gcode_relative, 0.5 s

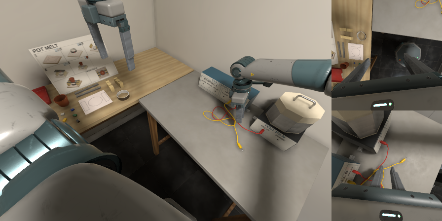R 657 -23 961, 0 -34 -94, -100 0 0, 27. L 382 437 1244, 0 0 -100, 0 -100 0, 128. Camera 119 48 1482, 54 37 -76, 57 -82 0

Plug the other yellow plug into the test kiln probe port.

T1 G91 G1 X-33.6 Y-22.5 Z-7.5 A-0.4 B0.0 C-19.9 S27.5
